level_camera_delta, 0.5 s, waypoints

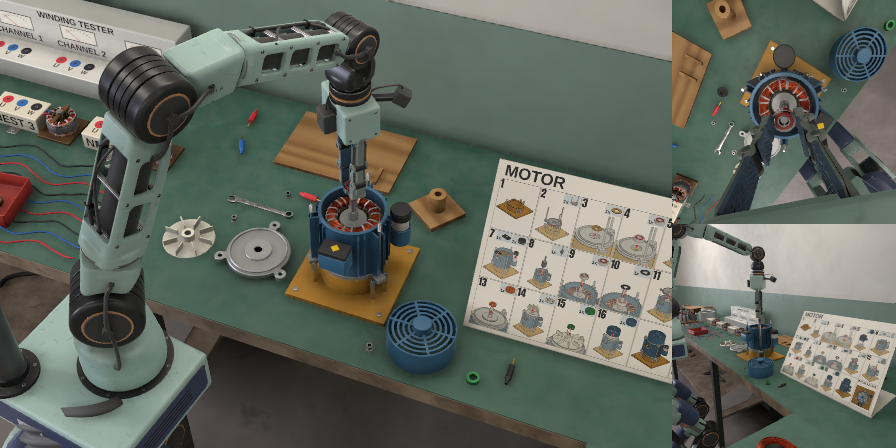R 3 1120 1159, 1 100 0, 39 0 -92, 30. Camera 1358, -2 73 69, 100 2 0

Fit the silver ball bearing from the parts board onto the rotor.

R500545500500500501490
